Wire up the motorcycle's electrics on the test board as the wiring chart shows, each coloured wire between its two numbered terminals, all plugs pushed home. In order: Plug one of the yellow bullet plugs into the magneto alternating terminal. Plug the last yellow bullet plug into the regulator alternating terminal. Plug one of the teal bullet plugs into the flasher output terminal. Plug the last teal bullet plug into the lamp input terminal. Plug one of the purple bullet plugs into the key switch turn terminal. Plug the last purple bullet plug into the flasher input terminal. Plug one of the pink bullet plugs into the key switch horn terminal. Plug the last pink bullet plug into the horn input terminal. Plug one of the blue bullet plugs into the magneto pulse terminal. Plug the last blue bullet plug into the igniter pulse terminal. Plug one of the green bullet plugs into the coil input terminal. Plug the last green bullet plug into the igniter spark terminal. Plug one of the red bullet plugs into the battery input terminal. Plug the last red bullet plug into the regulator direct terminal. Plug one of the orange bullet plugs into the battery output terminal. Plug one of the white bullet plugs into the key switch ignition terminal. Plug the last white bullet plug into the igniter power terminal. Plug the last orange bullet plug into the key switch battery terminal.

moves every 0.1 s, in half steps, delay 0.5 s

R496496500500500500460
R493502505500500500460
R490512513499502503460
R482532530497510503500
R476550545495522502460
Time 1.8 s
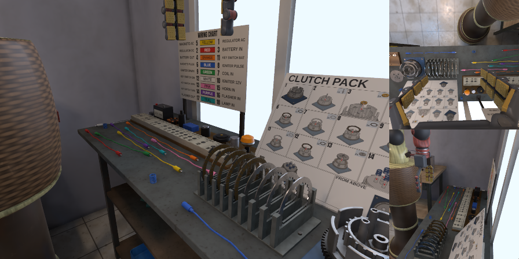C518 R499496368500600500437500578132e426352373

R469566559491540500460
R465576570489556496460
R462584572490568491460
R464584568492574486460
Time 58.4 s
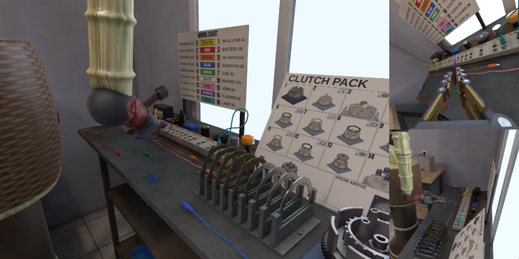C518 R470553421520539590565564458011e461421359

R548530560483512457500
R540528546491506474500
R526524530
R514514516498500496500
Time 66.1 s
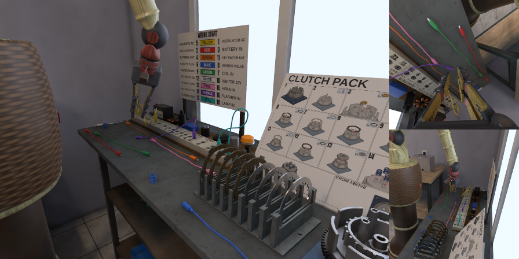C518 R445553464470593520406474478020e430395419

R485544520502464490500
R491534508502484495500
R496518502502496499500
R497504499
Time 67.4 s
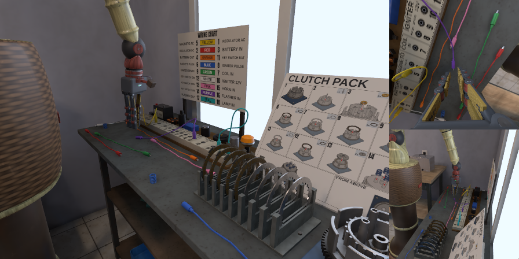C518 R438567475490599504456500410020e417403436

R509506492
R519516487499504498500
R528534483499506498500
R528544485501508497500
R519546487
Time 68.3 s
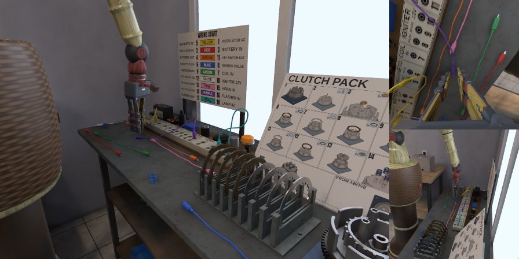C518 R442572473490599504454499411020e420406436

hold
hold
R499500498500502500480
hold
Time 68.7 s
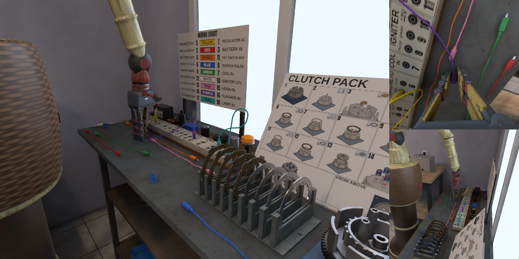C518 R444579472491599505452500412020e423413437

hold
hold
hold
hold
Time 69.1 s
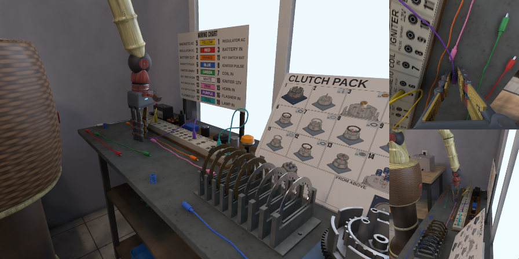C518 R444579472491600505452500412020e423413438

hold
hold
R501498497
hold
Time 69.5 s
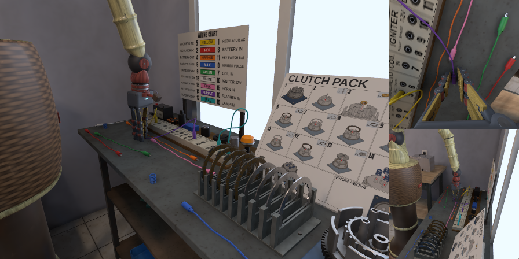C518 R444579472492600504451499413018e423413438

hold
R501484497
R503464497503502501500
R507438490503514503500
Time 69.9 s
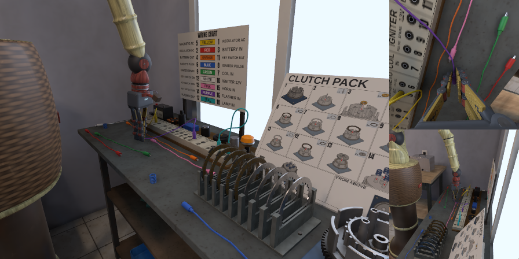C518 R444579472491600504451499413011e423413438

R508420483503530507500
R513412479502552514500
R518416477502572523500
R521430473501588532500
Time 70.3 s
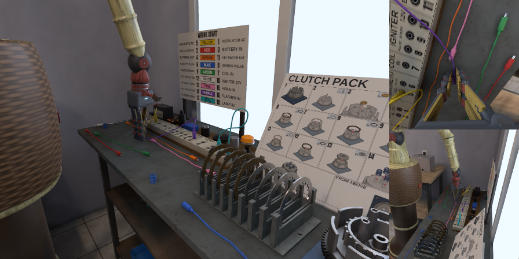C518 R444578472492600505451500413011e423413438

R523446472502598539500
R526458469501602543500
R528466468502602545500
R527470466505600546500
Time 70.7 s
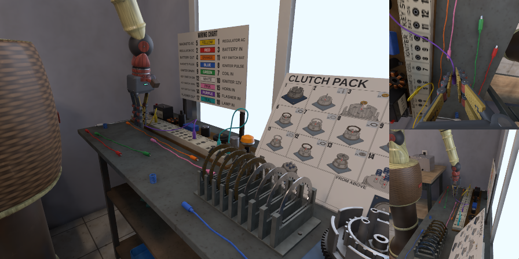C518 R446562469488599510430498429011e422401430

R529476466506598548500
R530478465507596551500
R532482464510594552500
R532488464511592554500
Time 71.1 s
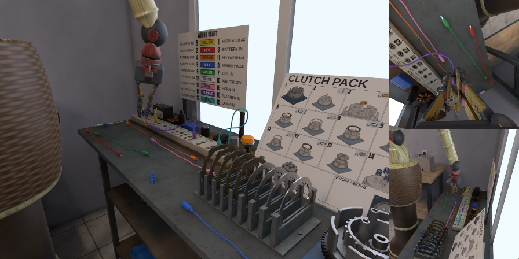C518 R451552464474593525404476489011e428395420

R532490464513590555500
R532492464516588556500
R531494462518586556500
R531496462521584557500
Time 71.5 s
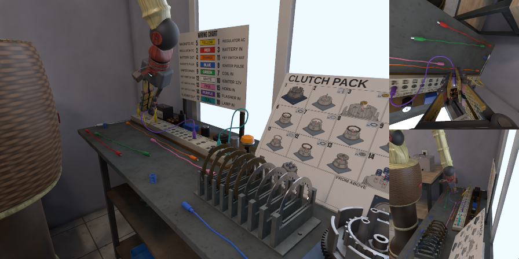C518 R457548457469581549431445547011e437395407

R533496461523584558500
R535498461528582558500
R537498460529582557500
R537500460533580555500
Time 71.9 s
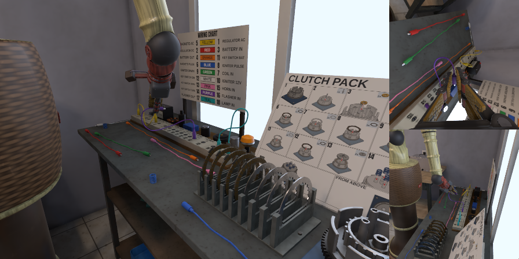C518 R464546450480565573496425566011e445401394

R537502460536578552500
R540504456540576550500
R546506456542576547500
R552510455547574543500
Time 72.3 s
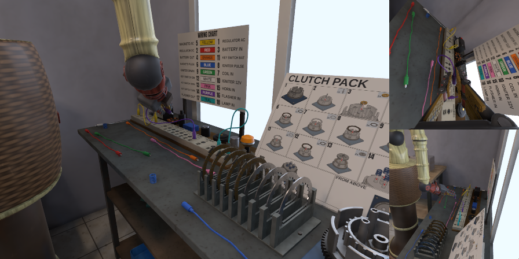C518 R472546442505547588559428536011e450409382

R556516458548572536500
R569526468546562526500
R577536481540552515500
R578546498529536507500
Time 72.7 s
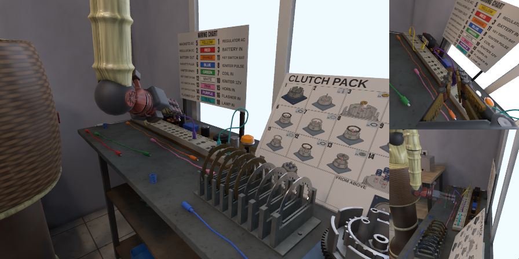C518 R481546433539533586587455478011e452418374

R568548511518522501500
R549540518508510499500
R529528516504504498500
R509512511
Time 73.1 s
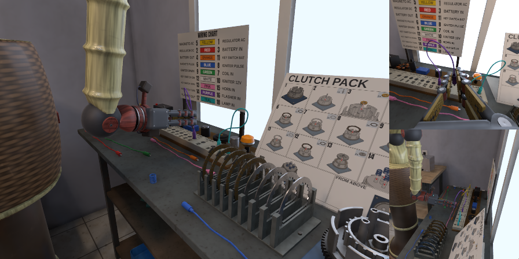C518 R494551425569519569572490431011e455432376

R499502507
hold
hold
hold
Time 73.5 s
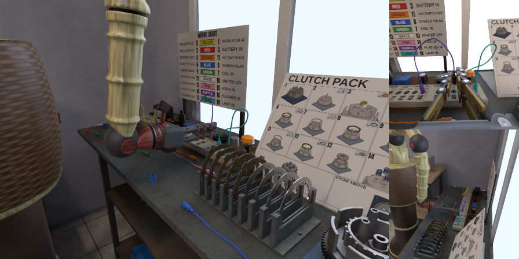C518 R508561426579512561561500421011e458447384

hold
R497496503
R495496504
hold
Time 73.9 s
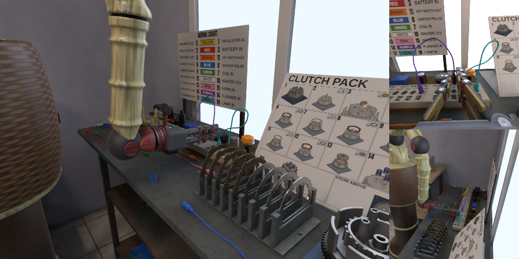C518 R508562427579512560561500421011e458449386

hold
hold
R497502499
R497508497
R495512498
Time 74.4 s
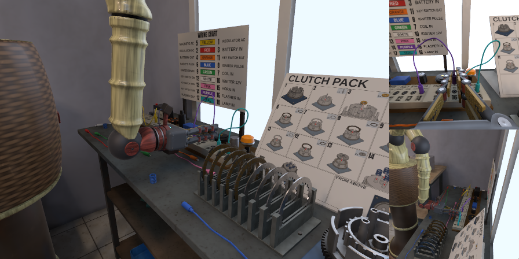C518 R508562428579512561561500421011e458449386

R496514500
R496512500
R497510499
R498508501
R496510502
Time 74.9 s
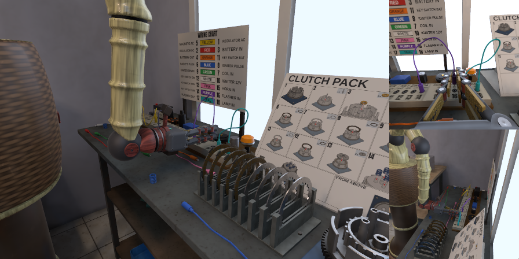C518 R508563428579512561561500421011e458450386

R496510500
R493512499
R493512499
R493514499
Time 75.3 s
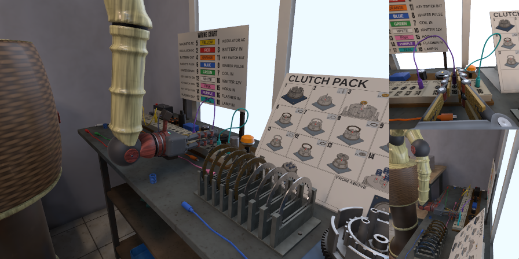C518 R508566427579512561561500421011e458454386

R494510501
R494508501
R494510501
R494508501
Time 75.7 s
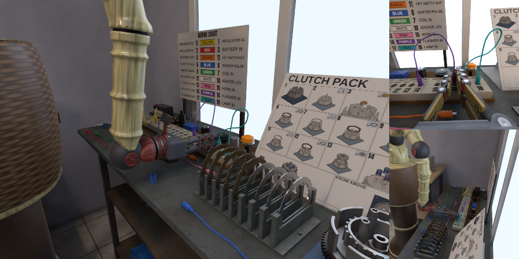C518 R507569427579512561561499421011e458456386

R496502502498500505500
R501496502
R501494502
hold
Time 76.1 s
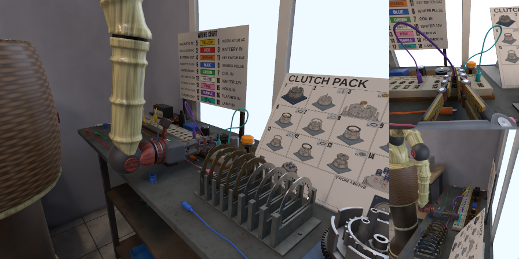C518 R507570427579510561561499421011e458459386

hold
hold
hold
R496498500
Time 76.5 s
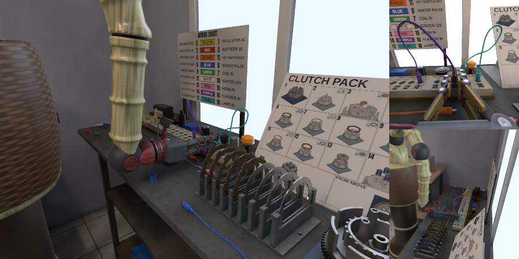C518 R507570427579512561561499421011e458458386

R496500500
R497502499
R497504499
hold
hold
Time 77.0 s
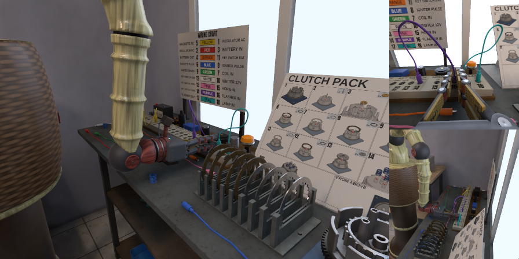C518 R508570427579512561561500421011e458457386

R498502501
R497502499
hold
hold
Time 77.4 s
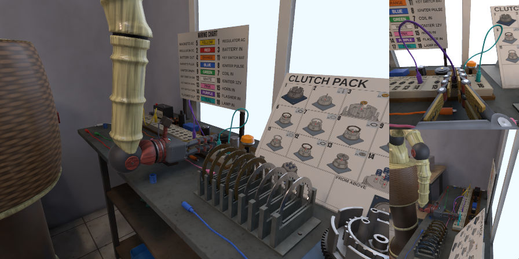C518 R507570427579511561561499421010e458458386

R496502500
R496502502
hold
R498502501
hold
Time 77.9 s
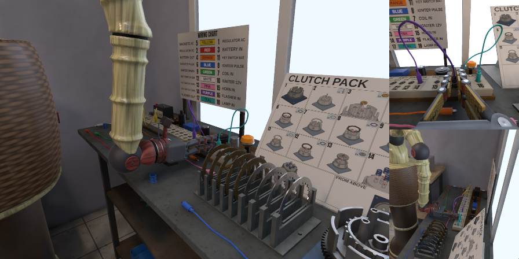C518 R507570427579511561561499421010e458458386

R501502502
R500502500
R501502497
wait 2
R498502496
hold
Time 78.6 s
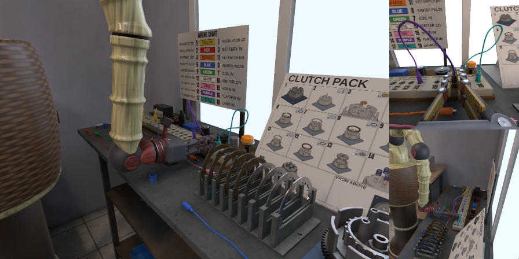C518 R507570427579512561561499421010e458458386

R498500495
R496502495
R494502496
hold
R493502499
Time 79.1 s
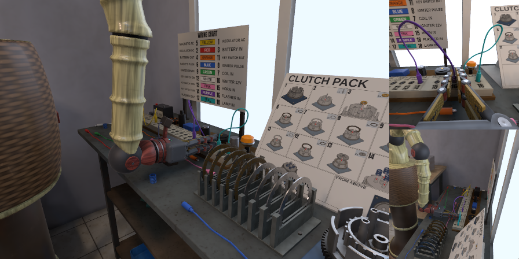C518 R507570427578511561562500421010e458458386

R491502500
hold
R492502501
R493502503
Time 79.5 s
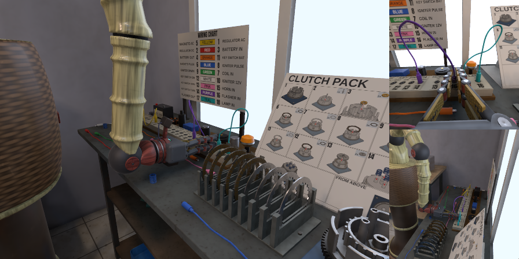C518 R507570427578511561561500421010e458458386

R493504505
hold
R495504504
R498504505
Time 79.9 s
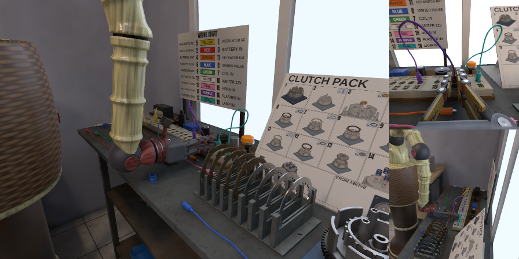C518 R507570427579511561561499421011e458458386

R499502507
R501504506
R502502504
R503502503
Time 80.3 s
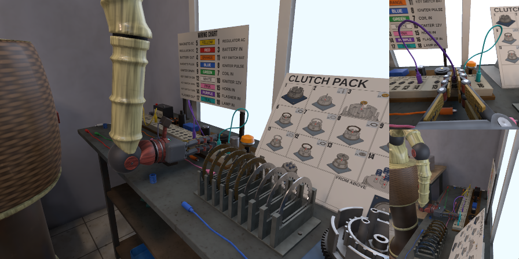C518 R507570427579511560561499420011e458458387

R503502501
R500502500500502500500
R499502498
R497500497
